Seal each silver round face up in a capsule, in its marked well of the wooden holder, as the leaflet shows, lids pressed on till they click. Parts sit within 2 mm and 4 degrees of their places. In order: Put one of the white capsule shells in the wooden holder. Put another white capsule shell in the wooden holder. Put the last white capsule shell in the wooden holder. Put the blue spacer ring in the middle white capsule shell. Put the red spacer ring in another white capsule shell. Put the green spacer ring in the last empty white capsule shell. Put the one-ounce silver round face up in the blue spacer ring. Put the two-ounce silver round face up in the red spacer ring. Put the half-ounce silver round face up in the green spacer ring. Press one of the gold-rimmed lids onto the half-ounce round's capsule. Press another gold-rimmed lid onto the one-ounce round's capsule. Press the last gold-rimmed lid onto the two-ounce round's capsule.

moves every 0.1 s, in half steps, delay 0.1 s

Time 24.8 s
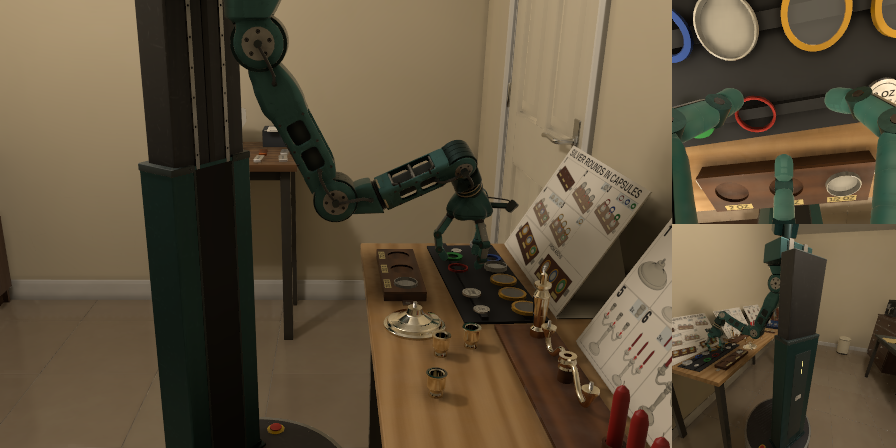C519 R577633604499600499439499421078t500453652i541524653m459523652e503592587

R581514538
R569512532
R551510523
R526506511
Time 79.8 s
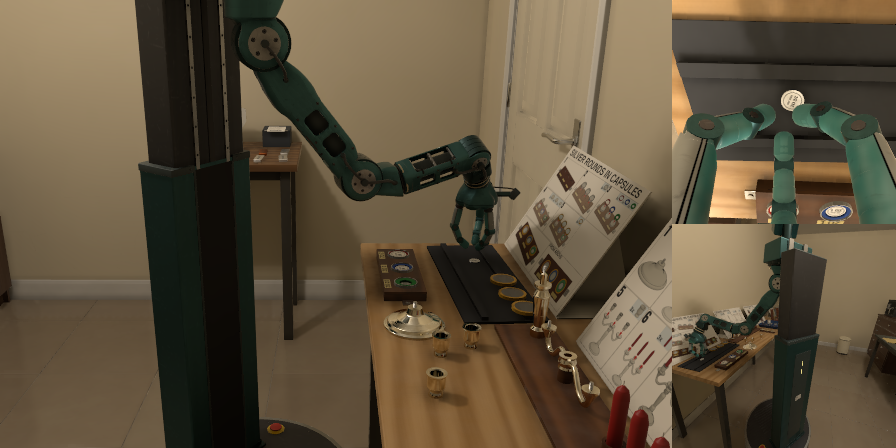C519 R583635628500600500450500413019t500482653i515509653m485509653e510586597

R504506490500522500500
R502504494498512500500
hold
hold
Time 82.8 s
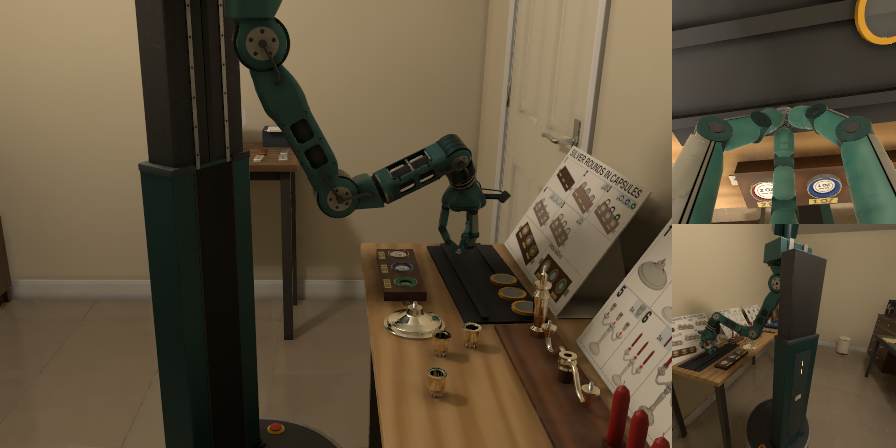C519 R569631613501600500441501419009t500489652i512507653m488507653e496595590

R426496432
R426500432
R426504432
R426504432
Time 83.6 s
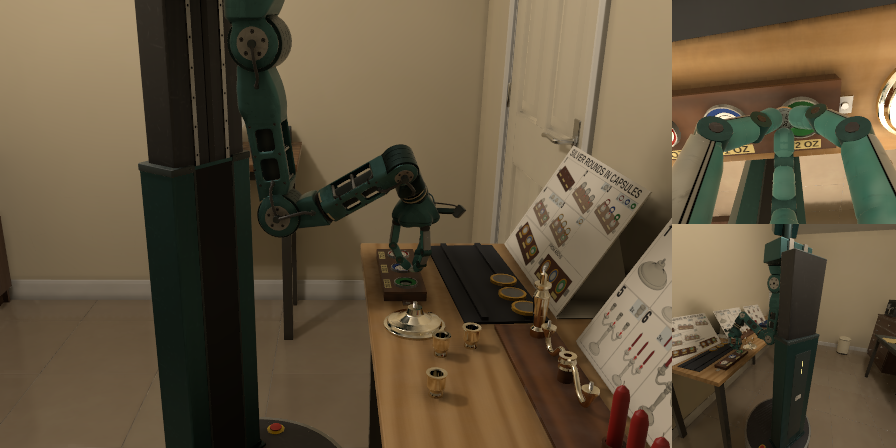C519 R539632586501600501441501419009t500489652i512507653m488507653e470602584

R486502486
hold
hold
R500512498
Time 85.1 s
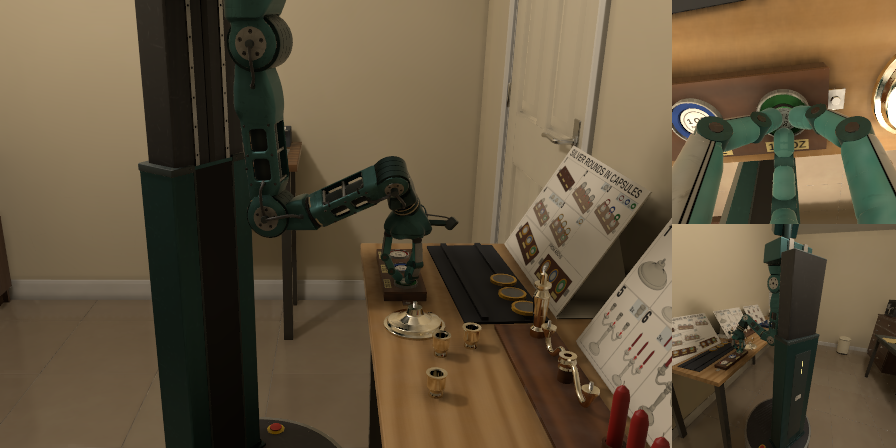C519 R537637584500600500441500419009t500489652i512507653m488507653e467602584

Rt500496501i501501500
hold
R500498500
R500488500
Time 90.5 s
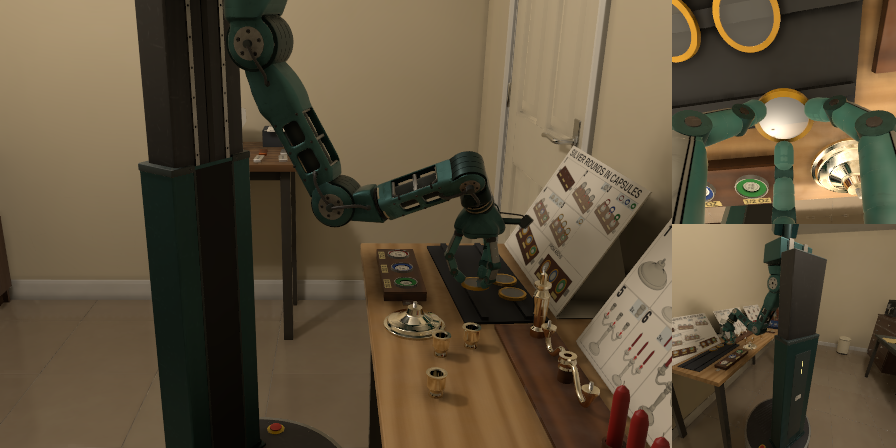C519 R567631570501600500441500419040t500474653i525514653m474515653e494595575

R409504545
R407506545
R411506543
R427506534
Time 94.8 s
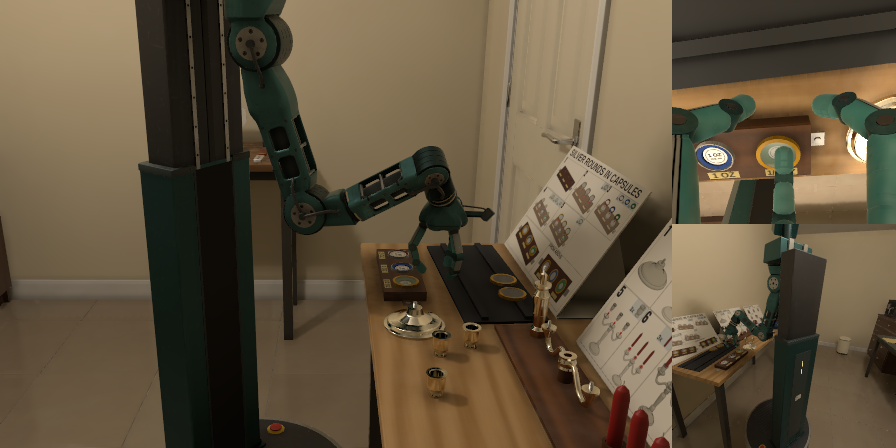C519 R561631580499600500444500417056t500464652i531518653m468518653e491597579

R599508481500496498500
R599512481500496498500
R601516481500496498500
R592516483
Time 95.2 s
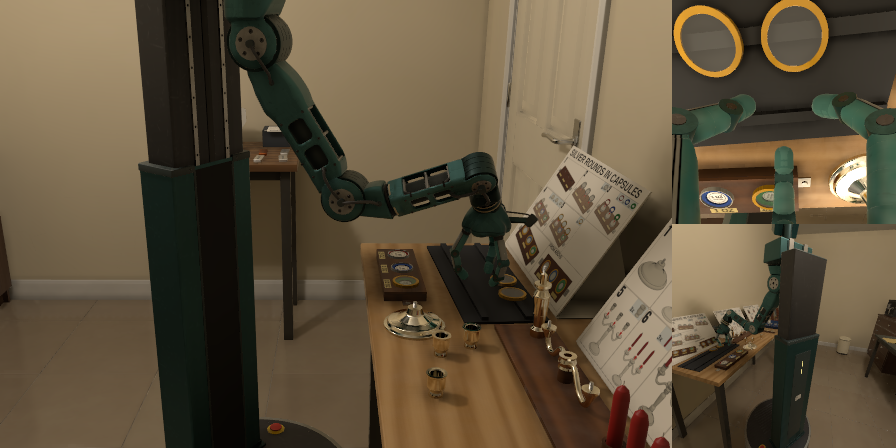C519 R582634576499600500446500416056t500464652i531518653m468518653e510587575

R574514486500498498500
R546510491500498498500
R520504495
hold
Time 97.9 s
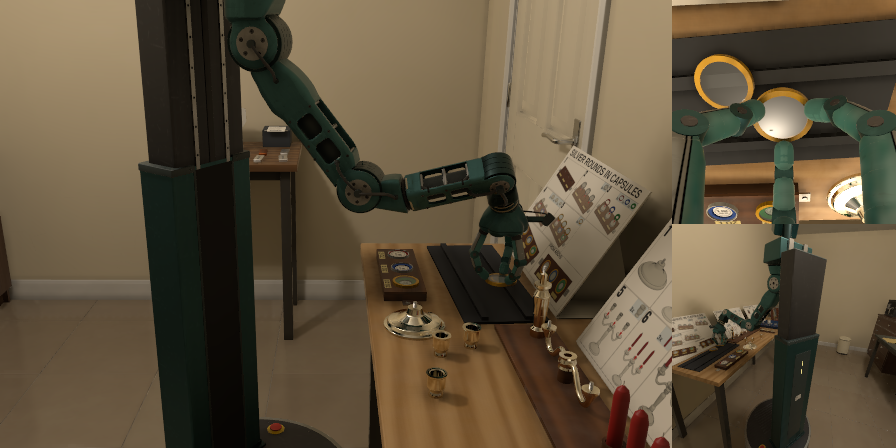C519 R582632580500600500447500415040t500473652i525514652m475515652e506590577

R413494549
R413498551
R413502551
R413504551
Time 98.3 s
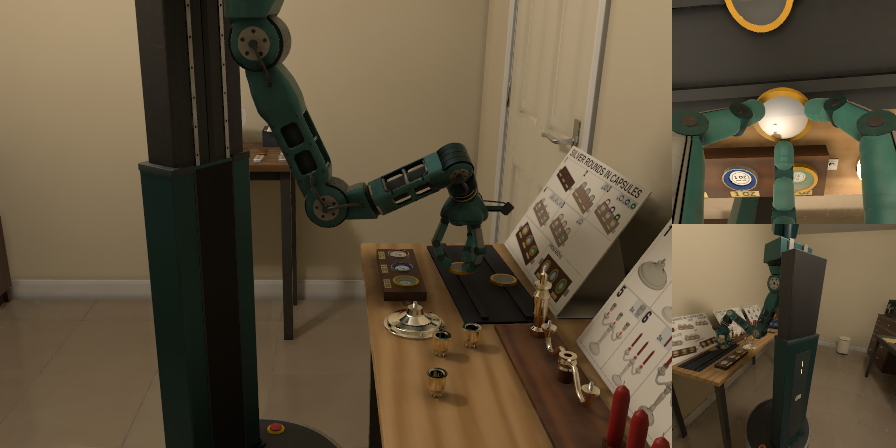C519 R563631591501600500447500415040t500473652i525514652m475515652e490597583

R413504551
R413506551
R423506544
R439506534
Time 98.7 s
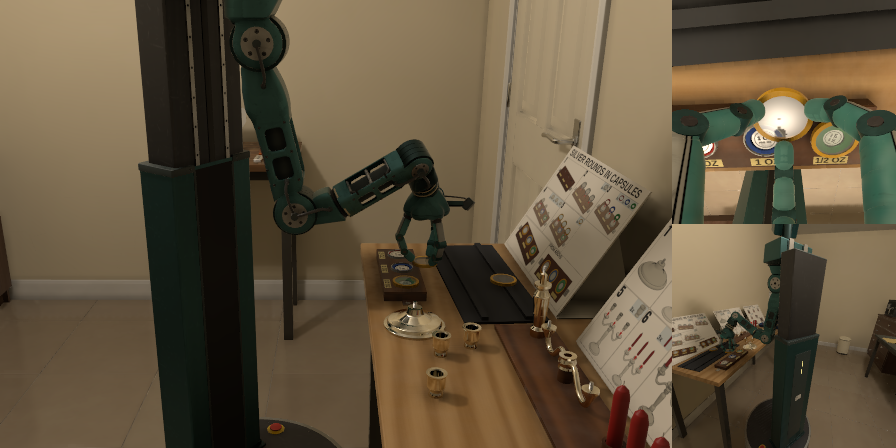C519 R545632601501600500447500415040t500473652i525514652m475515652e473601585

R461504521
R482502509
hold
R502500500
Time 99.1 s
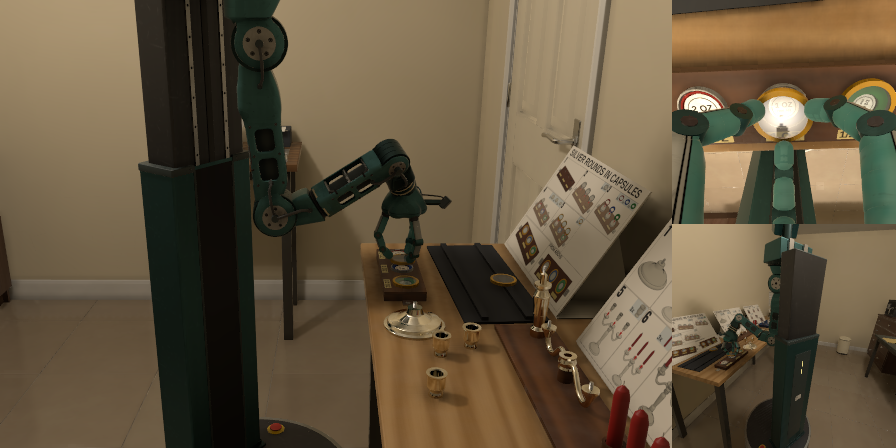C519 R537632605500600500447500415040t500473652i525514652m475515652e468602585

hold
hold
R500510498
R498520498
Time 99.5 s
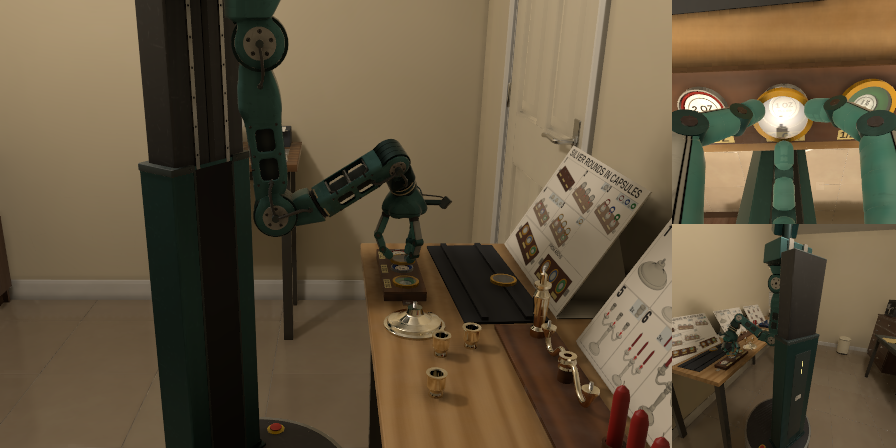C519 R538632605500600500447500415040t500473652i525514652m475515652e468602585

R498522498
R500518500
R500520500
R498522500
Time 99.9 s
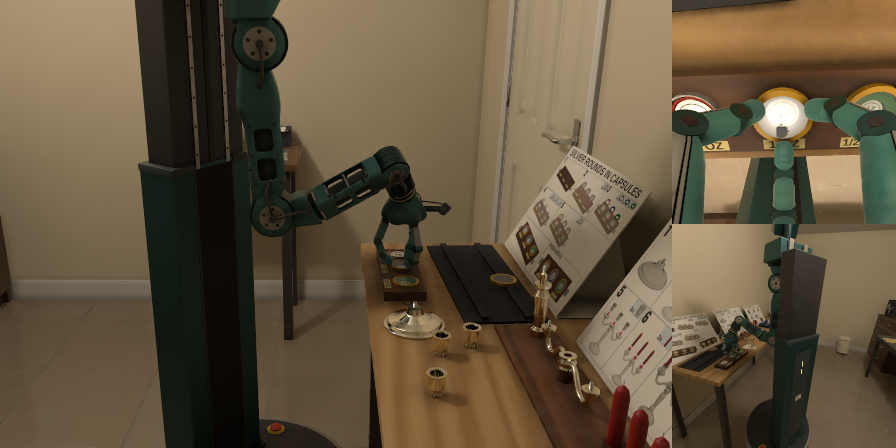C519 R538637605500600500447500415040t500473652i525514652m475515652e466602585

R498520500
hold
R500508500
R500500500
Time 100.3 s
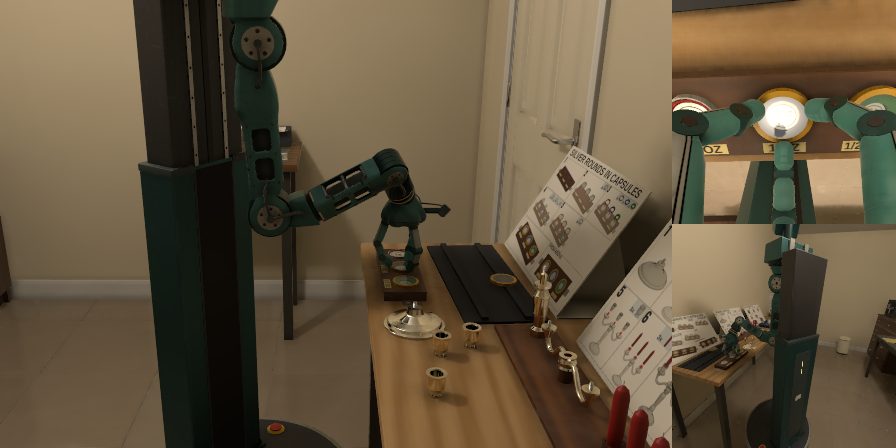C519 R537637605501600500447501415040t500473652i525514652m475515652e466602585

R500498500
hold
hold
Rt500505498i490494496m510494496
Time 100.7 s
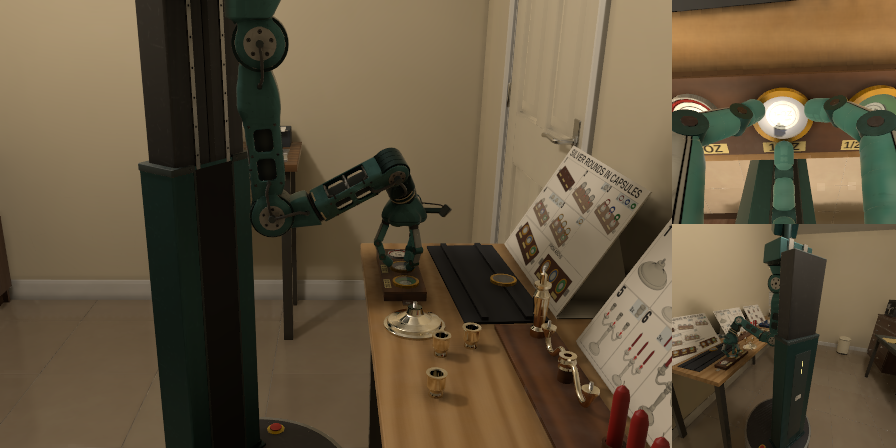C519 R537637605500600500447500415040t500473652i525514652m475515652e466602585

Rt500500499i497498498m504498498
Rt500493500i504502500m496502500
Rt500491501i506504500m494504500
Ri507504501m493504501
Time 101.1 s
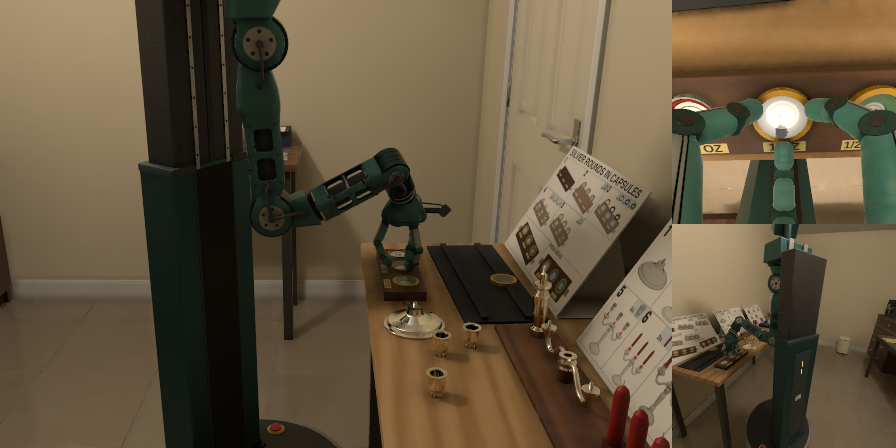C519 R537637605500600500447500415048t500467652i528516652m472516652e466602585

Rm496502500
Ri502501500
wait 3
R500498500
R500492500
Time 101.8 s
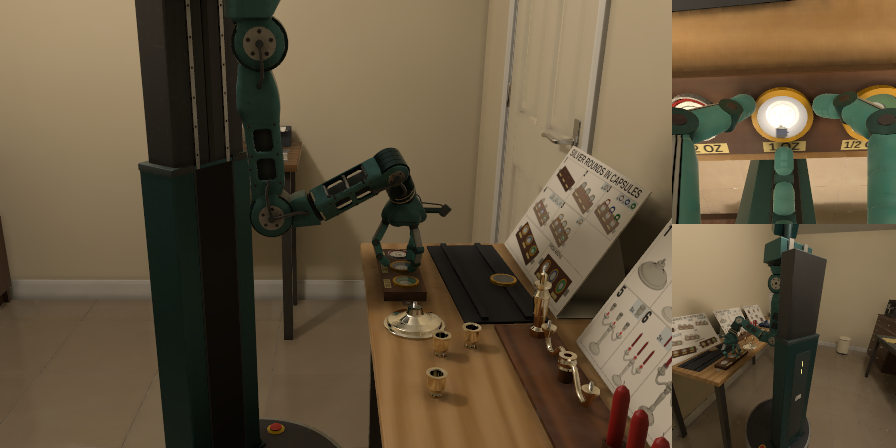C519 R537637605500600500447500415056t500464653i532518652m468518652e466602585

R500484500
R500476500
R514474498
R536480491
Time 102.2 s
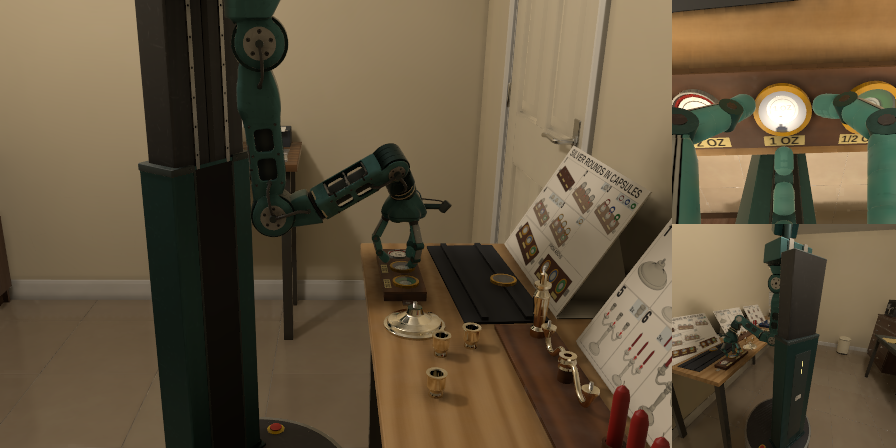C519 R538633605500600500447500415056t500464653i532518652m468518652e469602585

R564488484
R587494479
R599500477
R601504477
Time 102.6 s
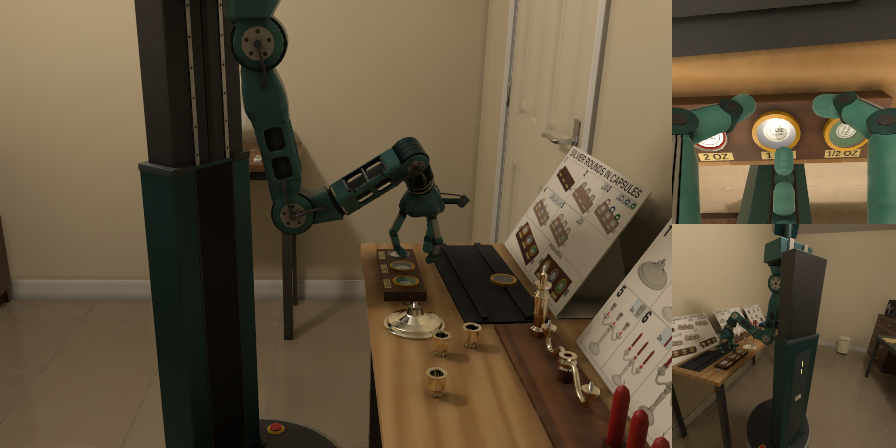C519 R552631602500600500447500415056t500464653i532518652m468518652e485599585

R601506477
R599508477
R599512475
R599516477
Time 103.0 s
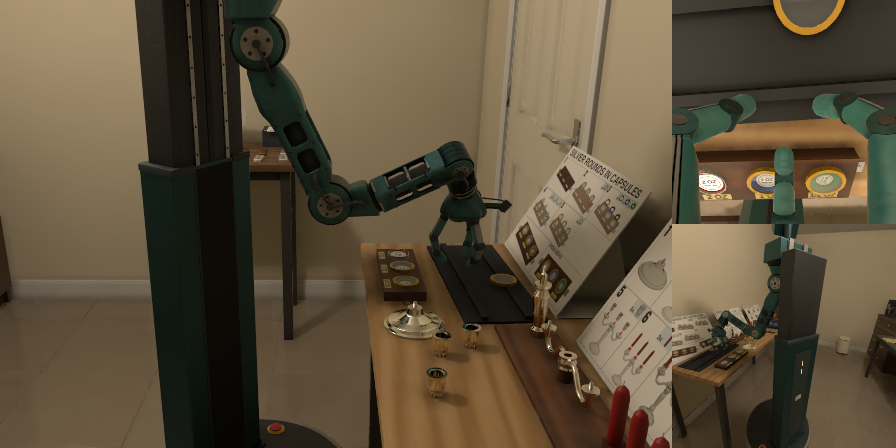C519 R574632597499600500447500415056t500464653i532518652m468518652e504591583

R589516479
R572514484
R546510489
R520504495
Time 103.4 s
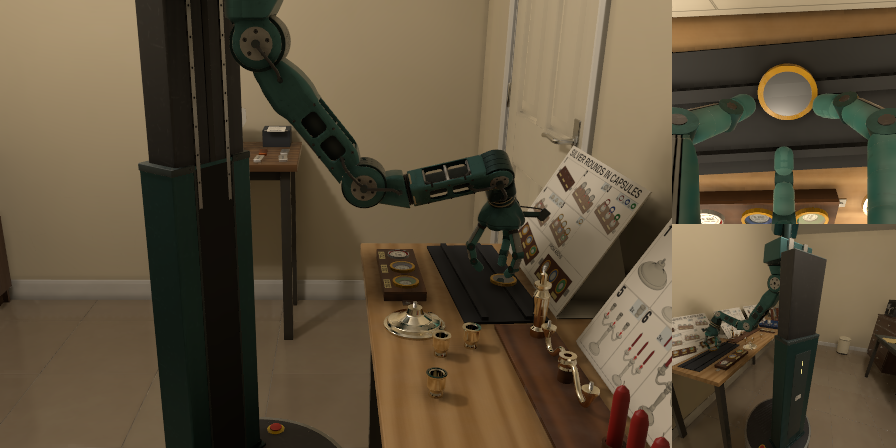C519 R591636593499600500447500415056t500464653i532518652m468518652e517582581

hold
hold
hold
R500512500
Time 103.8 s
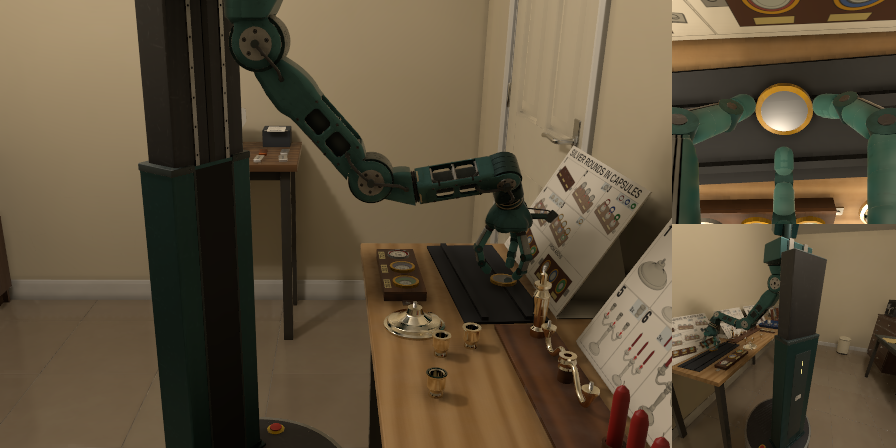C519 R592636592500600500447500415056t500464653i532518652m468518652e517582581

R502524500
R500518500
R500506500
hold
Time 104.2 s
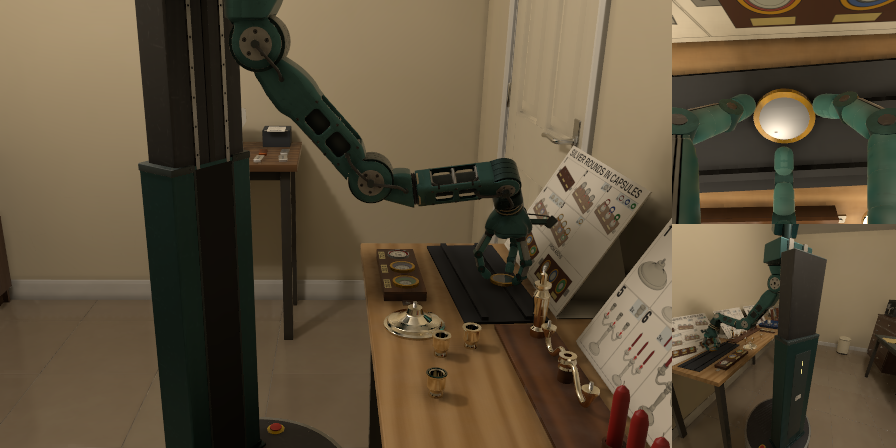C519 R593639592500600500447500415056t500464653i532518652m468518652e517582581

hold
Rt500503500i498499500m502499500
Rt500509500i493496500m507496500
Rt500512500i490494500m510494500
Rt500502500i498499500m502499500
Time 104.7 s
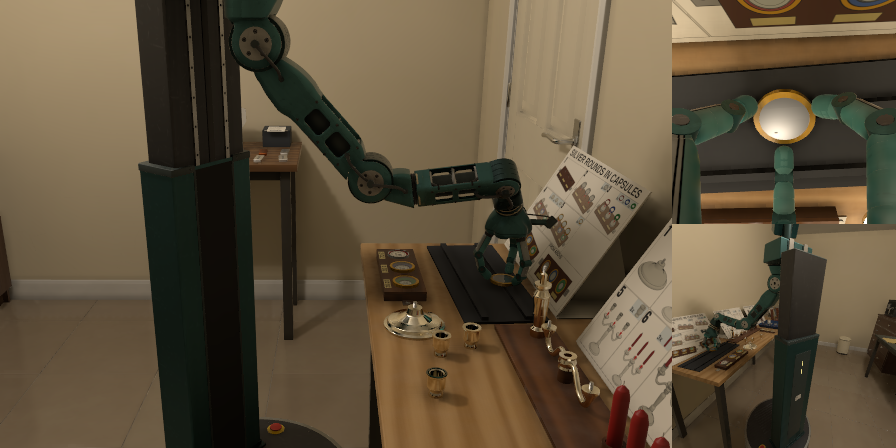C519 R593639592500600500447500415046t500470653i528516652m472516652e517582581

Rt500505498i493496498m507496498
Rt500507497i490494496m510494496
R500500500t500509497i488493495m512493495
R500494500
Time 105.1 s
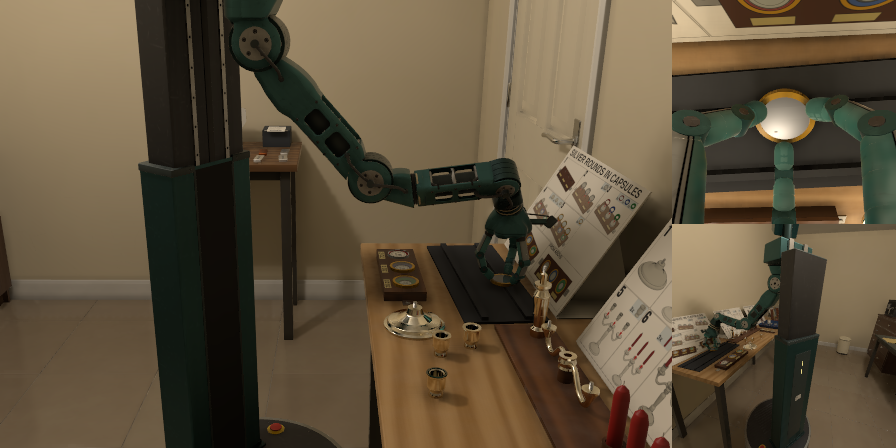C519 R593639592500600500447500415040t500475652i526515652m474515652e517582581

R498484502
R484474510
R465470523
R441472536
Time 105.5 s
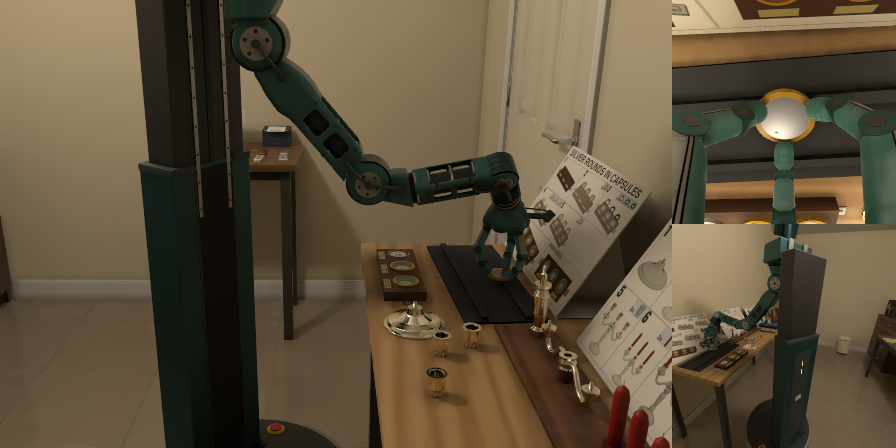C519 R589635595500600500447500415040t500475652i526515652m474515652e514585583

R423478546
R415486552
R414492555
R414496555
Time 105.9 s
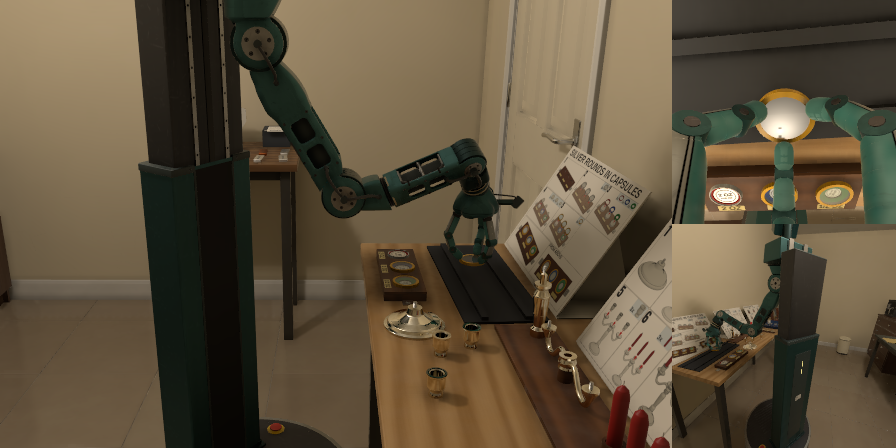C519 R572631605501600500447501415040t500475652i526515652m474515652e499594587

R414500555
R414502555
R414504555
R416504554
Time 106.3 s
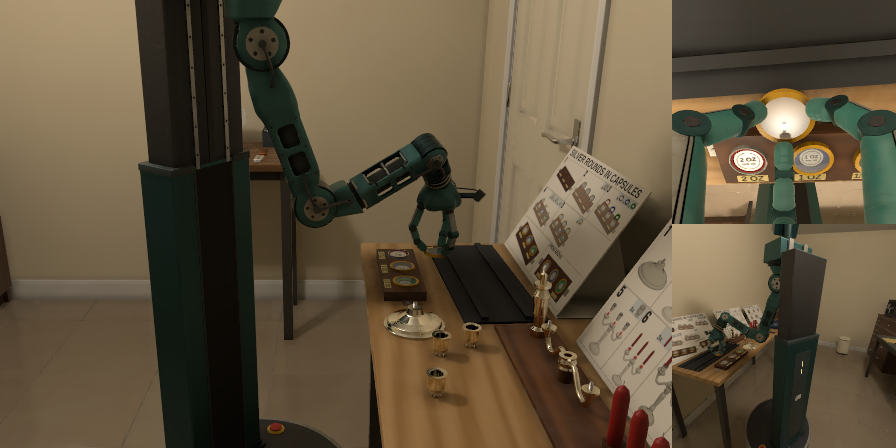C519 R553631617501600500447500415040t500475652i526515652m474515652e484599589

R417506552
R431506542
R447504532
R472502517
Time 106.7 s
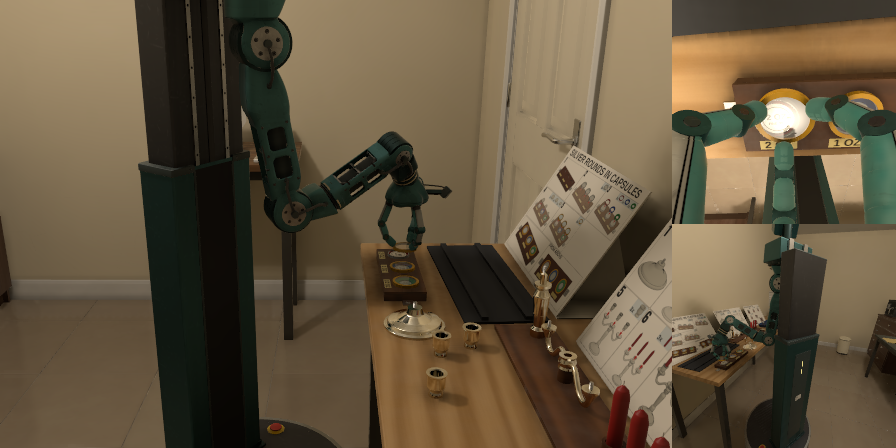C519 R539632626501600500447500415040t500475652i526515652m474515652e473601589

R490502506
hold
hold
R502510500
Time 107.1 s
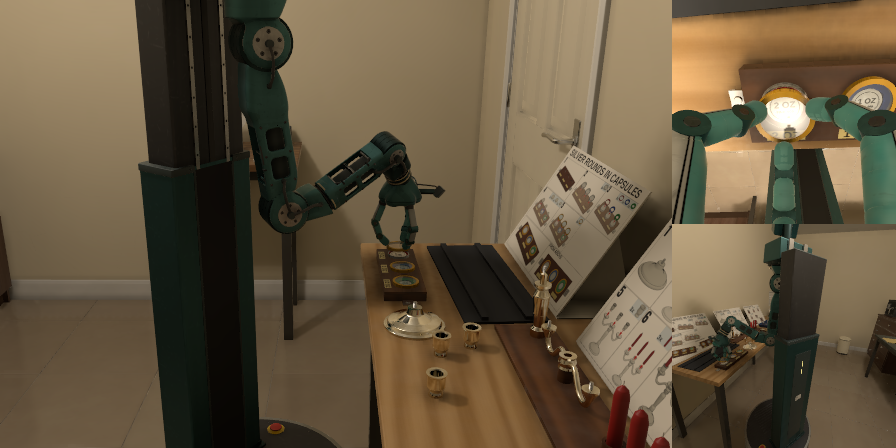C519 R537632627500600500447500415040t500475652i526515652m474515652e472601589

R502520500
R500522500
R500520500
R500520500
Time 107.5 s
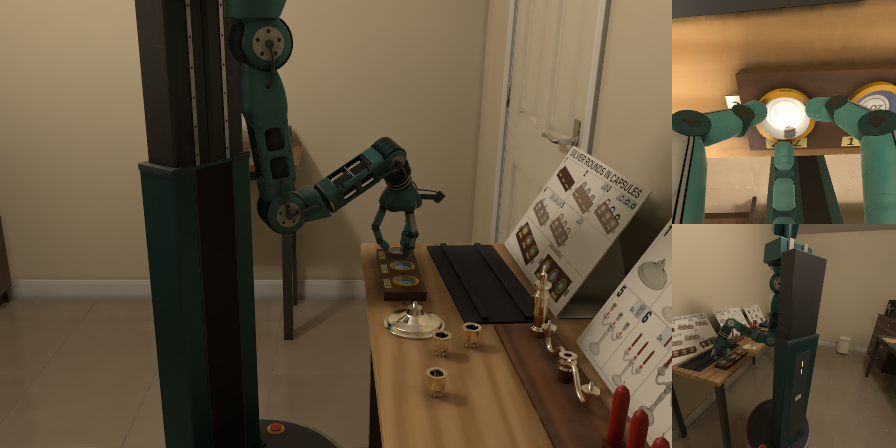C519 R538636627500600500447500415040t500475652i526515652m474515652e471601588

R500522500
R500522500
R500518500
R500508500
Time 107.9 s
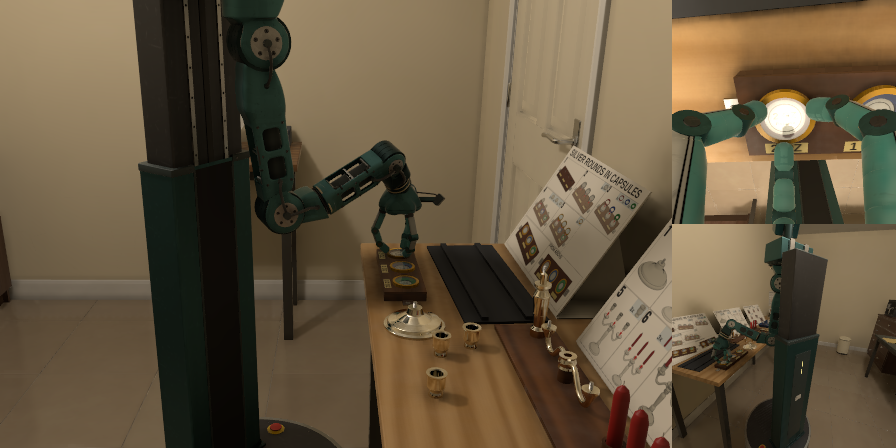C519 R538637627501600500447501415041t500475652i526515652m474515652e471601588

R500500500
R500498500
hold
hold
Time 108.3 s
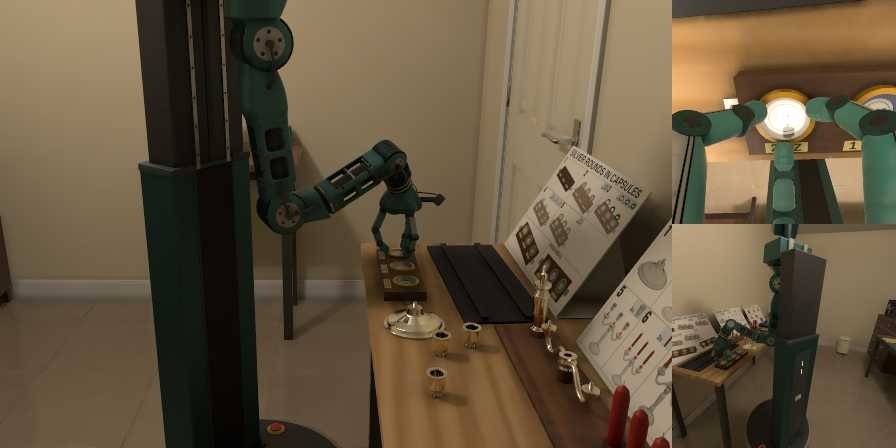C519 R538637627500600500447500415040t500475652i526515652m474515652e471601588

Rt500503498i491495497m509495497
Rt500490501i503502500m497502500
Rt500475501i517510501m483510501
Rt500471501i522513500m478513500
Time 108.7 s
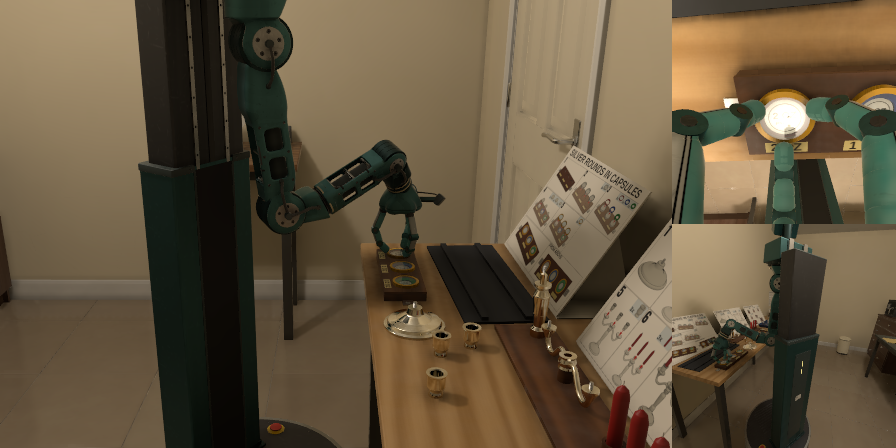C519 R538637627500600500447500415055t500464653i530518652m470518652e471601588

Ri518510500
hold
hold
hold
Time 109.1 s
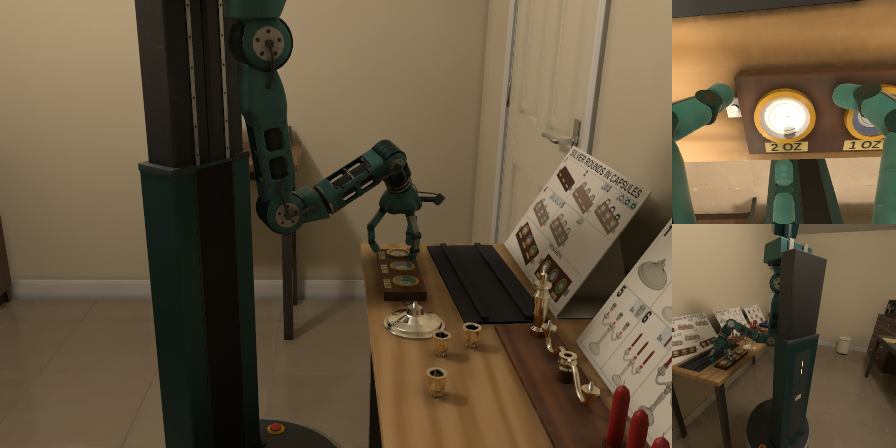C519 R538637627500600500447500415094t500444652i548528652m452528652e471601588

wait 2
R500498500
R500492500
R500484500
R500476500
R500470500504500494500
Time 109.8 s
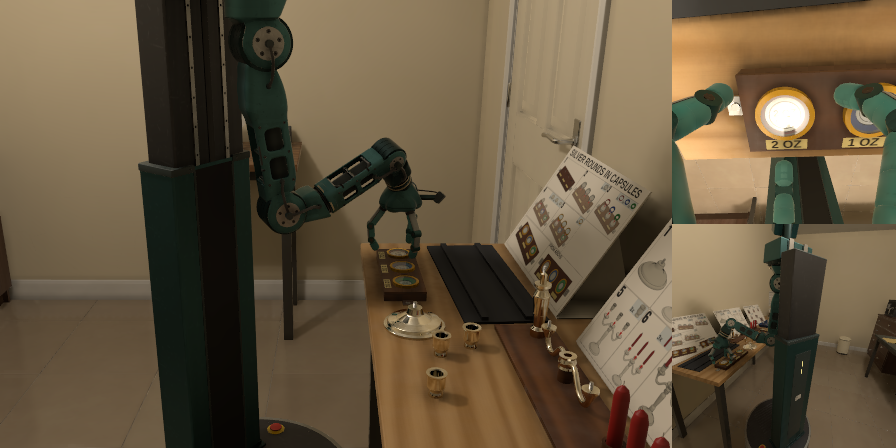C519 R538635627500600500447500415094t500444652i548528652m452528652e472601589

R498470498509500480500
R498468498515500470500
R498462498517500467500
R500456500519500467500
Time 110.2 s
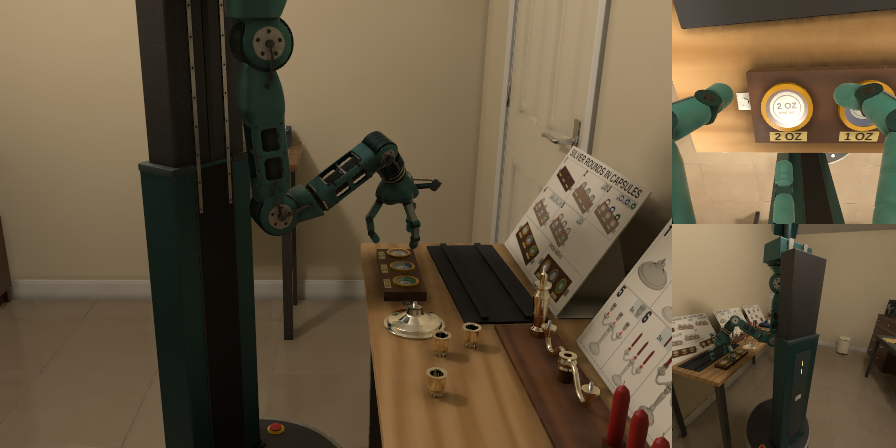C519 R538628627516598508448515416094t500444652i548528652m452528652e463602585

R502456502519500467500
R504458504517500467500
R508458504517500467500
R510458506519500467500
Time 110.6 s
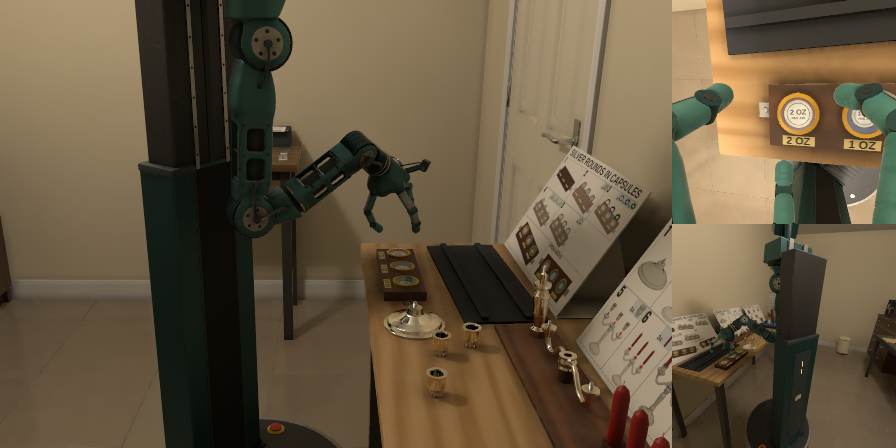C519 R539618628538590521455538419094t500444652i548528652m452528652e452601581

R512458506519500467500
R512460508517500467500
R512460508517500467500
R510466508519498467500
